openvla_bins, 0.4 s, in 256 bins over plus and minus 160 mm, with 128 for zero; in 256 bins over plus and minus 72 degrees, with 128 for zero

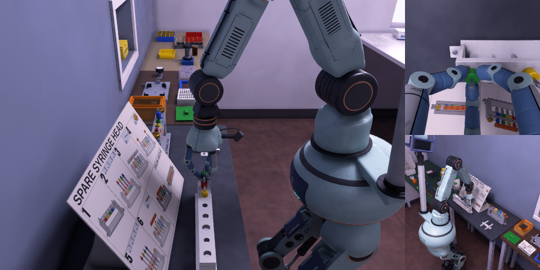R 4 104 942, -1 87 49, -47 43 -77, 13, tips 0 -15 146, 12 7 146, -13 7 146. Base. Camera 1452, 1 -87 -49

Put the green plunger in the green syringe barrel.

131 111 120 124 127 130 0 128 128 128 129 128 129 128 128 128 128 128 128
